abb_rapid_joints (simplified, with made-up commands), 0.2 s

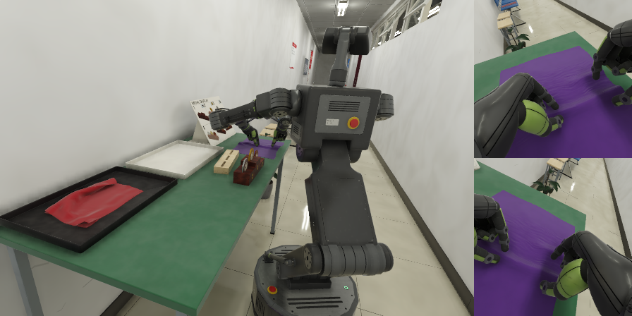R joints 65 0 -84 88 24 -94 113, 495 109 815, 12 25 -96, 90 -43 0, 27, tips 15 18 125, 15 76 126, 6 44 74, -10 40 66, -21 39 60. L joints 55 52 -65 84 95 -46 1, 537 203 796, -18 -39 -90, -90 43 0, 4, tips 15 -31 124, 16 -57 126, 7 -44 74, -10 -40 66, -22 -39 59. Torso joints 359. Base. Camera -980 490 1235, 94 -10 -33, -9 -99 6
T_ROB_R: MoveAbsJ [64.8,0.1,-83.8,88.0,24.3,-94.0,112.9], v10, fine, tool0;
T_ROB_R: g_MoveTo 26.9;
T_ROB_R: Set_thumb [14.6,17.8,124.6];
T_ROB_R: Set_index [15.2,75.8,125.7];
T_ROB_R: Set_middle [6.5,43.7,74.0];
T_ROB_R: Set_ring [-10.0,40.4,65.7];
T_ROB_R: Set_little [-21.2,38.6,59.8];
T_ROB_L: MoveAbsJ [54.9,51.6,-64.8,83.9,94.6,-46.4,0.8], v10, fine, tool0;
T_ROB_L: g_MoveTo 4.3;
T_ROB_L: Set_thumb [15.3,-31.1,124.3];
T_ROB_L: Set_index [16.1,-56.9,126.1];
T_ROB_L: Set_middle [6.6,-43.8,74.2];
T_ROB_L: Set_ring [-10.1,-39.8,65.7];
T_ROB_L: Set_little [-21.6,-38.9,59.4];
Set_torso [359.4];
Set_base [0.0,0.0,0.0];

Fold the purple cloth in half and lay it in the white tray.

T_ROB_R: Set_thumb [14.5,17.2,124.2];
T_ROB_R: Set_index [14.6,75.7,125.7];
T_ROB_R: Set_middle [6.5,43.7,73.9];
T_ROB_R: Set_ring [-10.1,40.4,65.4];
T_ROB_R: Set_little [-20.9,38.6,59.9];
T_ROB_L: MoveAbsJ [55.0,51.6,-64.7,83.9,94.6,-46.6,0.8], v10, fine, tool0;
T_ROB_L: g_MoveTo 0.0;
T_ROB_L: Set_thumb [15.3,-35.1,124.3];
T_ROB_L: Set_index [17.1,-49.9,125.1];
T_ROB_L: Set_middle [6.6,-43.8,74.3];
T_ROB_L: Set_ring [-10.2,-39.9,65.1];
T_ROB_L: Set_little [-21.4,-38.9,59.5];
